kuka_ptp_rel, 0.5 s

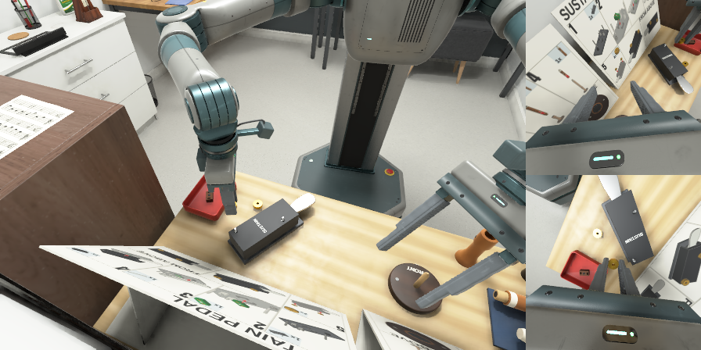R joints 83 44 -83 84 -95 91 -67, 685 -327 85, 0 0 -100, 96 28 0, 24. L joints 71 17 -51 74 -112 75 -11, 811 1 184, 36 -54 -76, -83 -56 0, 80. Torso joints 600. Base. Camera 1035 -145 590, -65 -19 -73, -25 97 -3

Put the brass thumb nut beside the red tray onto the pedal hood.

R: PTP_REL {A1 -0.06, A2 -5.72, A3 -0.69, A4 -9.20, A5 -0.74, A6 -1.03, A7 -22.52}
R: GRIP(0.0)
L: PTP_REL {A1 0.03, A2 0.01, A3 -0.03, A4 0.31, A5 -0.08, A6 0.08, A7 0.28}
